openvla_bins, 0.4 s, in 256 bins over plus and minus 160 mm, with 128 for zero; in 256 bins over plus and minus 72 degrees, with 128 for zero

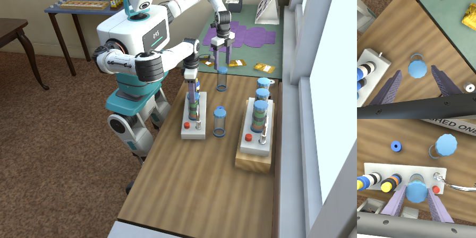R 69 -107 1293, 7 74 66, -18 67 -73, 54. L 239 -299 1503, 7 75 66, 77 -46 44, 80. Base. Camera 946, -7 -75 -66

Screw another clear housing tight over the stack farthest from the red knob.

128 128 128 131 164 160 88 128 128 128 128 128 128 159 128 128 128
